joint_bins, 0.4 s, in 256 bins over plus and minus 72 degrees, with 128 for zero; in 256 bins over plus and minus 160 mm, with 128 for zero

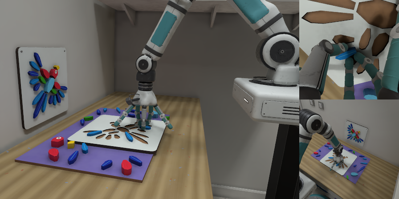R joints 6 34 119 0 27 72, 508 -48 34, 0 0 -100, 19 -98 0, 20, tips 0 -18 147, 108 -35 133, 11 15 147, -10 15 147, -107 -35 134. Torso joints 689. Base. Camera 335 817 350, 17 -96 -23, -98 -18 5

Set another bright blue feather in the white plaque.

130 126 126 128 133 130 36 128 128 128 130 127 126 128 128 128 128 128 128 127 127 126 128 128 128 128
